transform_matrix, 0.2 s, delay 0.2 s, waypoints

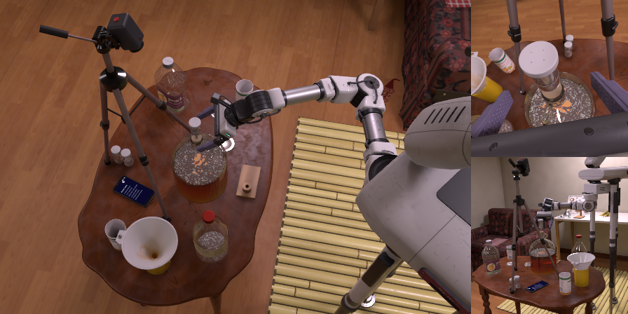R 765 219 326, 49 59 -64, 77 -63 1, 110. Base. Camera 47 707 1639, 38 -33 -86, -66 -75 0
matrix: 0.399 0.774 0.492 0.765 0.503 -0.633 0.588 0.219 0.767 0.013 -0.642 0.326; gripper: 0.110
base: 0.000 0.000 0.000

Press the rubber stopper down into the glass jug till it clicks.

matrix: 0.401 0.776 0.487 0.732 0.505 -0.631 0.589 0.181 0.765 0.010 -0.644 0.406
base: 0.001 0.000 0.000
